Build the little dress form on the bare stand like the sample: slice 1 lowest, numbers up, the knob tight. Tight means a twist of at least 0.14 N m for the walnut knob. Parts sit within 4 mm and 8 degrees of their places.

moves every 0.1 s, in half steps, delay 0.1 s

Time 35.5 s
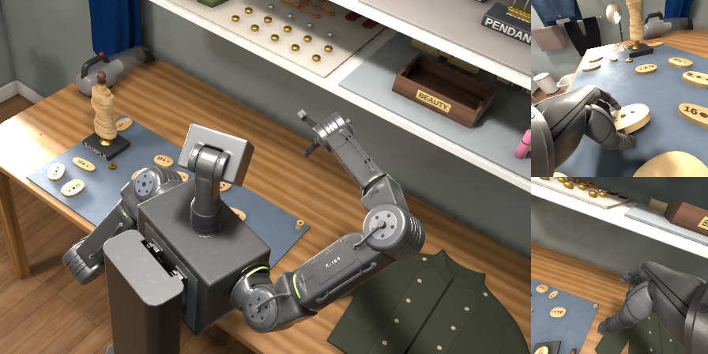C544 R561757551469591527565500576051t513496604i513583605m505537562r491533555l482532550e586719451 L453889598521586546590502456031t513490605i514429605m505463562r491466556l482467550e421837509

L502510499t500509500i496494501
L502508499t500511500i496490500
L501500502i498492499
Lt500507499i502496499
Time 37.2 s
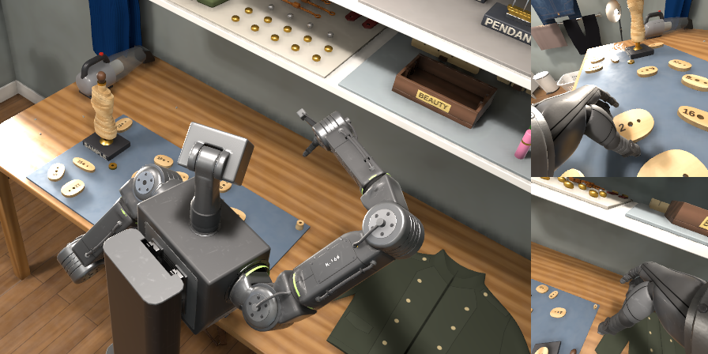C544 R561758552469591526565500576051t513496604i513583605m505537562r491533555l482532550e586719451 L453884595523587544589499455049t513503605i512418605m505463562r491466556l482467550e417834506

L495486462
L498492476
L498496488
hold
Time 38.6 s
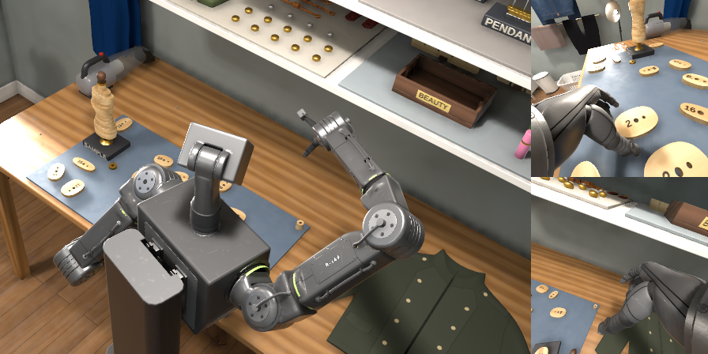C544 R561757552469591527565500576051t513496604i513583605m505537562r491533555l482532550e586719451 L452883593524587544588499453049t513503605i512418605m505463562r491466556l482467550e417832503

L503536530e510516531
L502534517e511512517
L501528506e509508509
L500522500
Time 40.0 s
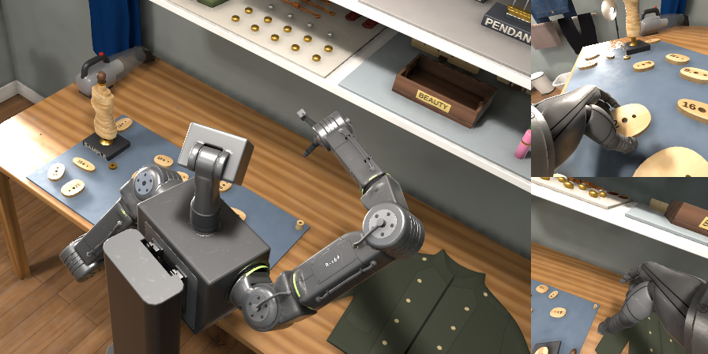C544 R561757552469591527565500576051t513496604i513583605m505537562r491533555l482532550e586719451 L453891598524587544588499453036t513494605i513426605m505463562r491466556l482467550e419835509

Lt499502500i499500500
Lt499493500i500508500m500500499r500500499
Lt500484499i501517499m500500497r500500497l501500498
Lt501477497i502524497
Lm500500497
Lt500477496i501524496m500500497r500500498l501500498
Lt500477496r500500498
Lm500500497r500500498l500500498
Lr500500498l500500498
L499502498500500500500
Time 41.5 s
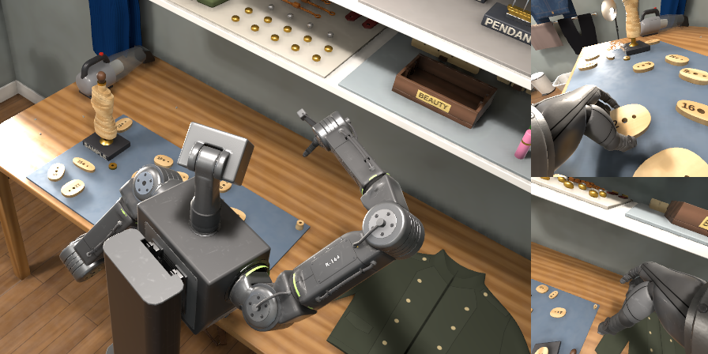C544 R561758552469591527565500576051t513496604i513583605m505537562r491533555l482532550e586719451 L453889599524587544588499452033t513492605i512428605m505463554r492466548l482466543e419835509

L535418568500534500500t501481498i502520498e461476578
L543420586502544499500t502480498e456470599
L546424593502550499500r500499499e459462609
L547430595502552499500e463456611
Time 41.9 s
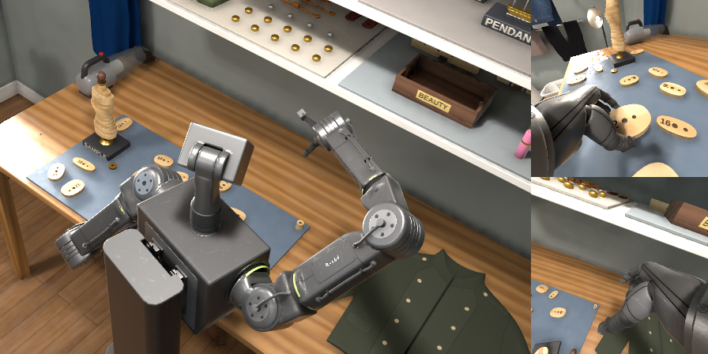C544 R561757552469591527565500576051t513496604i513583605m505537562r491533555l482532550e586719451 L458878607530587540580499440034t513492605i513429605m505462552r492465548l482465543e414832519

L548434592500554500500t501478497i502522497e466448610
L546436589500554500500t501477497i502523497e473442608
L545440587502554499500t501476496e476434606
L542442584502552499500
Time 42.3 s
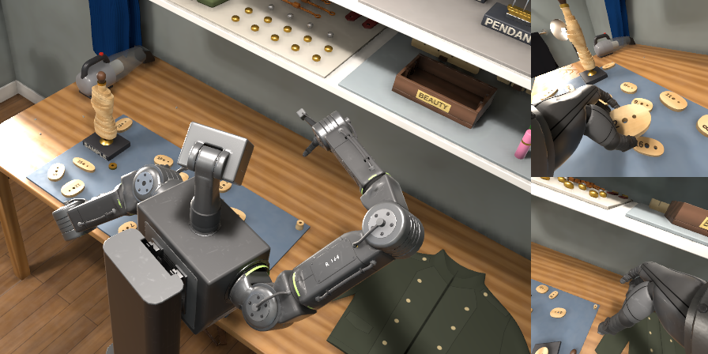C544 R561757552469591527565500576051t513496604i513583605m505537562r491533555l482532550e586719451 L466868622540587530560499420034t513492605i513428605m505462552r492464547l482465542e408825536

L541446583502552499500
L540446581500552500500
L541448580500554500500t501478497
L542446577502554499500t501479497i501522497
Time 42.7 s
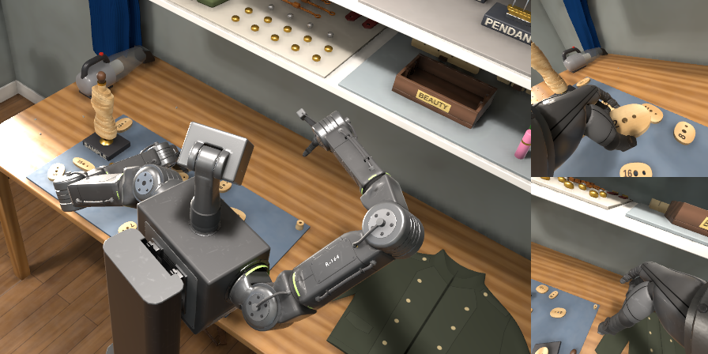C544 R561757552469591527565500576051t513496604i513583605m505537562r491533555l482532550e586719451 L473860634547587517536499407033t513492605i513428605m505462552r492464547l482465542e406814552

L543446574502552499500t501481497i501520497
L543442570502552499500t501482498i501519498
L544440565502552499500i502518498
L546436559502552499500t501483498i502517498e546408584
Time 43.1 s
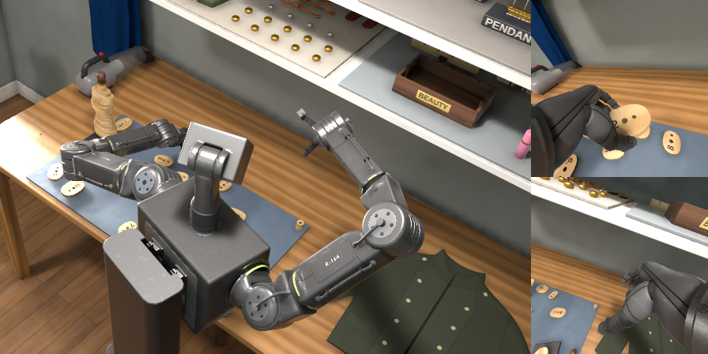C544 R561757552469591527565500576051t513496604i513583605m505537562r491533555l482532550e586719450 L480852646550587503508499400034t513492605i512429605m505462552r492464547l482465542e408799567

L550432550502552499500t501482498e547420570
L552426537502550499500t501480498i501519498
L553424517502552499500i501520498
L553422496501552497500
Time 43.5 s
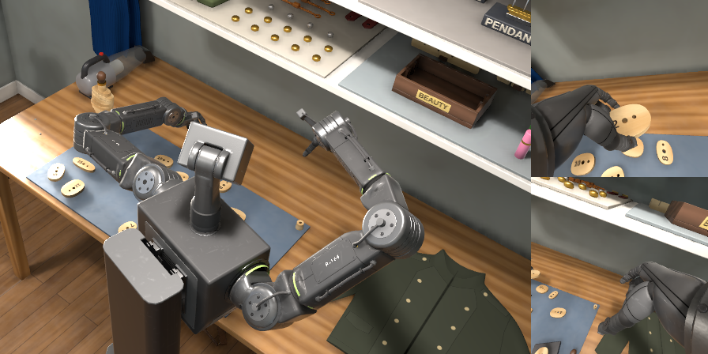C544 R561758552469591527565500576051t513496604i513583605m505537562r491533555l482532550e586719450 L487843654548587489480499402034t513492605i513428605m505462552r492464547l482465542e415786579

L548426471501552497500t502479497i502521498
L543432454501552497500t502477496i503523497
L536440437502554499500t502476496
L532448425502554499500
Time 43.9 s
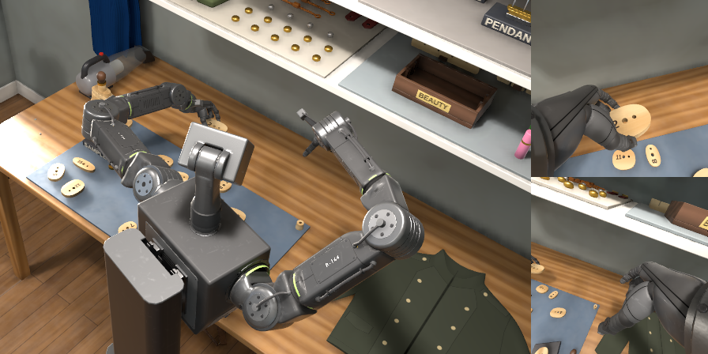C544 R561757552469591526565500576051t513496604i513583605m505537562r491533555l482532550e586720450 L495832652544587476454499411034t513492605i513428605m505462552r492464547l482465542e419780583

L526454418500554500500t501477496i501524496
L522460411499554498500
L518464408498554501500t501479497i501522497
L516468405500554500500t501480497i502520497
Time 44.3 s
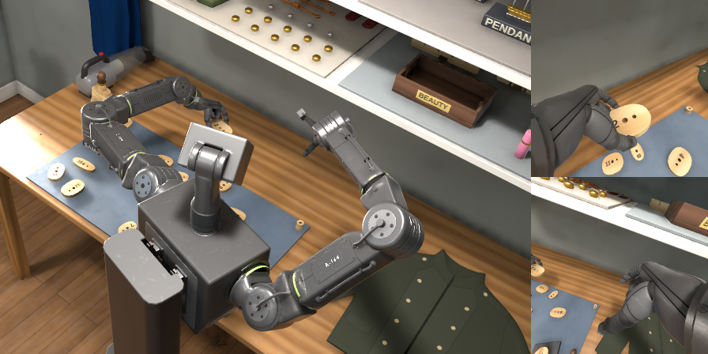C544 R561757552469591526565500576051t513496604i513583605m505537562r491533555l482532550e586720450 L499825640536587466431500428034t513492605i512429605m505462552r492464547l482465542e418782583

L514470401498554501500t501481498i502519498
L513472399500554500500t501482498i502518498
L511472396498554501500t501484498i502516498e495500496
L513472395498554501500i501516499e496492497
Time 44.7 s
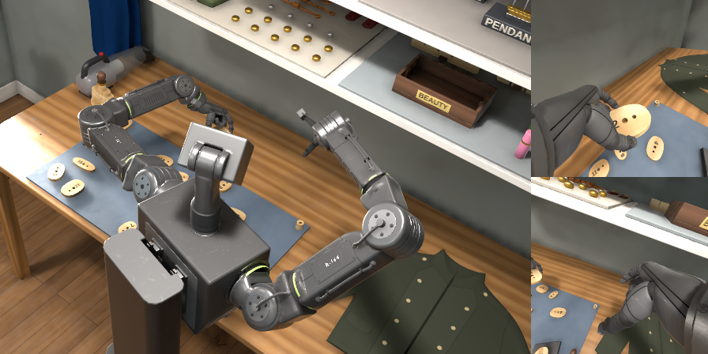C544 R561757552469591526565500576051t513496604i513583605m505537562r491533555l482532550e586720450 L501820626525587457413500450034t513492605i512429605m505462552r492464547l482465542e417785581

L511472391498554501500t501481498i501519498
L512474389498554501500t501480498
L514472383498554501500t501479497i502521497
L514472380498554501500t501478497i502522497
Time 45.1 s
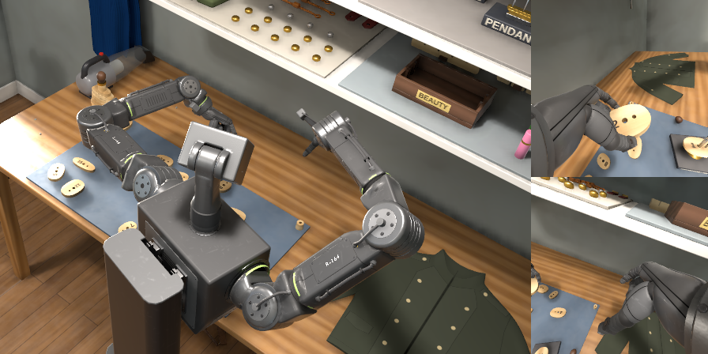C544 R561757552469591526565500576051t513496604i513583605m505537562r491533555l482532550e586719450 L503816610512587452403500476034t513492605i512428605m505462552r492464547l482465542e417784581

L514472376498552501500
L513472374498550501500
L513476379498546501500i502521497
L511482391498540501500t500479497
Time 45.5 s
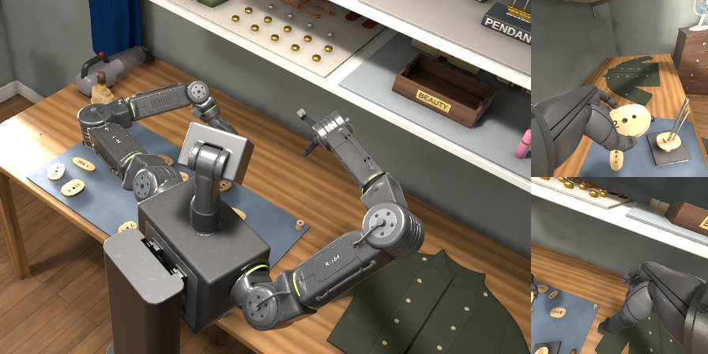C544 R561758552469591526565500576051t513496604i513583605m505537562r491533555l482532550e586719450 L505812592498587451400500504034t513492605i512429605m505462552r492464547l482465542e418783582

L508494416498528501500
L506506440497518499500
L502510462t501480498i502520498
Li502519498
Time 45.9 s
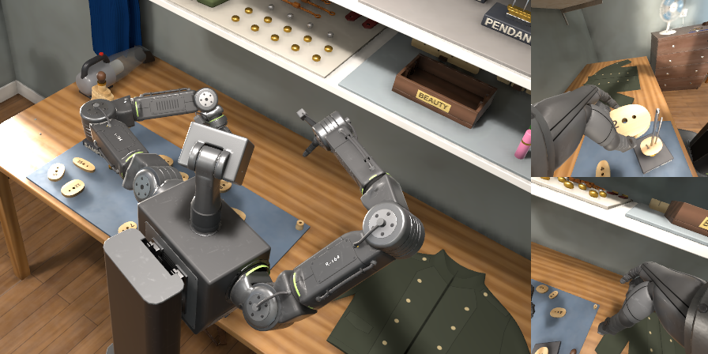C544 R561757552469591526565500576051t513496604i513583605m505537562r491533555l482532550e586719451 L506810578489587451402500522034t512492604i512429605m505462552r492464547l482465542e419780583

L500502491500502500500t501481498
Lt501480497i502520498
Lt502478497i502522497
Lt502477497
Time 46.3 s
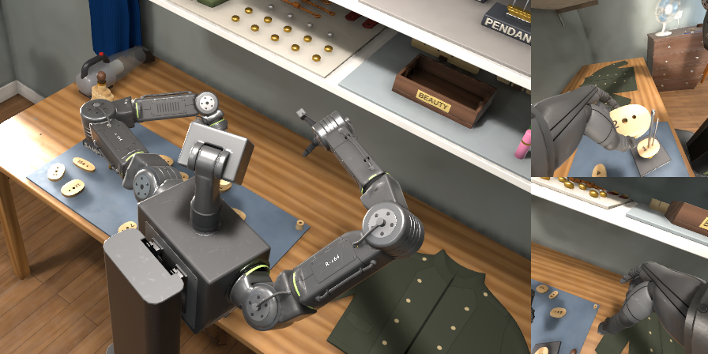C544 R561757552469591526565500576051t513496604i513583605m505537562r491533555l482532550e586719451 L506811576488586451403500524034t512492605i512429605m505462552r492464547l482465542e419780583

hold
L498498496
hold
hold
hold
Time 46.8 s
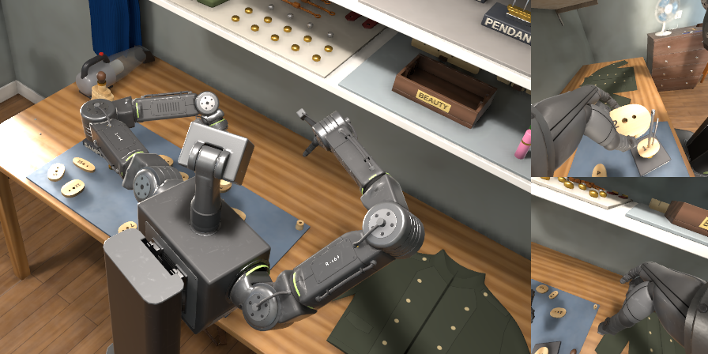C544 R561757552469591526565500576051t513496604i513583605m505537562r491533555l482532550e586719450 L506811576488586451403500524034t513492605i512428605m505462552r492464547l482465542e419780583

L500498484
L501498468
L500498441
L500500420498500501500
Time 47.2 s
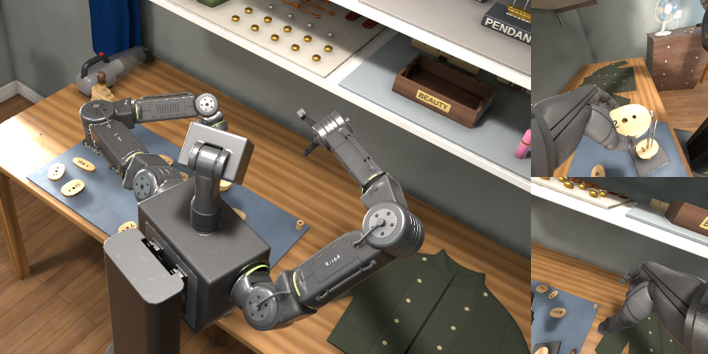C544 R561758552469591526565500576051t513496604i513583605m505537562r491533555l482532550e586719450 L506811574488586451403500524034t513492605i512428605m505462552r492464547l482465542e419781583

L498506410e489520488
L499512414496500502500
L498520437
L498524462
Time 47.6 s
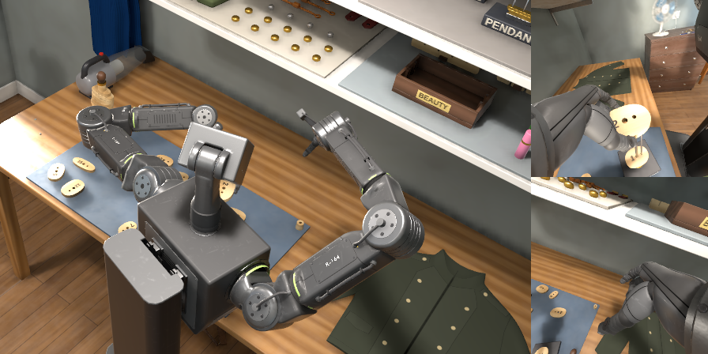C544 R561757552469591526565500576051t513496604i513583605m505537562r491533555l482532550e586719450 L506812561487586451403499524034t513492605i512428605m505462552r492464547l482465542e417784581

L499518482498500501500
hold
L500504496
hold
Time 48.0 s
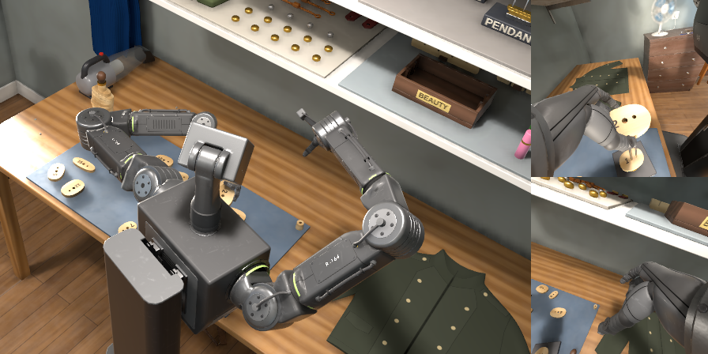C544 R561758552469591526565500576051t513496604i513583605m505537562r491533555l482532550e586719451 L506815558487585450403499524034t513492605i512428605m505462552r492464547l482465542e416785580

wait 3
L498500496
L500504496
L500508496
L501510497
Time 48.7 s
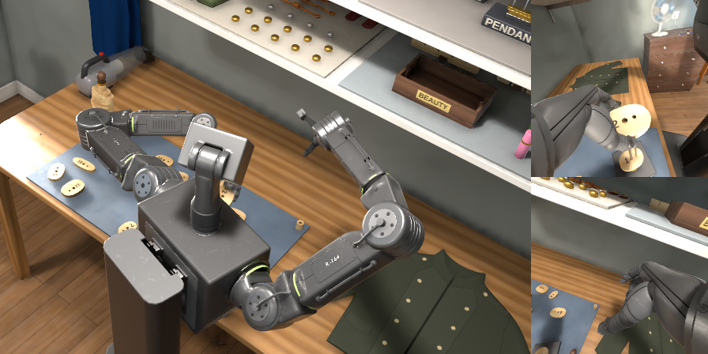C544 R561757552469591526565500576051t513496604i513583605m505537562r491533555l482532550e586719451 L506816558486585450403499524034t513492605i512428605m505462552r492464547l482465542e416786580

L499512498
L499514498
L498514496
L500514496
